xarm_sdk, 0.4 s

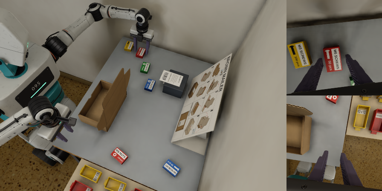R 406 -107 163, -1 5 -100, 12 -99 -5, 34. L 383 574 32, -1 0 -100, 99 17 -1, 63. Base. Camera 823 -247 1010, -24 47 -85, 87 49 3
right.set_servo_cartesian([405.9, -107.1, 162.7, -176.9, 0.0, 6.7])
right.set_gripper_position(224)
left.set_servo_cartesian([382.6, 573.5, 32.0, -179.5, -0.1, 99.7])
left.set_gripper_position(416)
base.move(0.0, 0.0, 0.0)

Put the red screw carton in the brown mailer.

right.set_servo_cartesian([405.8, -107.3, 162.5, -176.9, 0.0, 6.7])
left.set_servo_cartesian([382.0, 573.6, 15.7, -179.7, -0.1, 99.8])
left.set_gripper_position(396)
base.move(-0.1, 0.0, 0.0)
